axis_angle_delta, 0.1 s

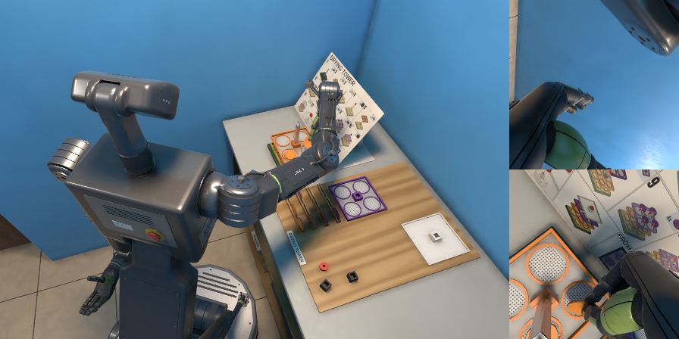R 585 -325 926, -43 37 -82, 61 -54 -57, 0, tips 15 38 124, 17 51 126, 6 45 63, -10 43 56, -22 42 51. L -144 284 701, -64 16 75, 77 15 62, 96, tips 15 12 123, 21 -106 124, 4 -106 125, -13 -107 122, -28 -104 102. Base. Camera -364 -386 1854, 61 19 -77, 29 -96 -1

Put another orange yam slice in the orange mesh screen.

right position: -0.5 0.1 -1.3; gripper: 0.0; thumb: 0.3 1.1 -0.4; index: 0.2 -1.2 -0.5; middle: 0.0 0.0 0.0; ring: 0.0 0.0 0.0; little: 0.0 0.0 0.0
left position: 0.0 0.0 0.0
base: 0.0 0.0 0.0
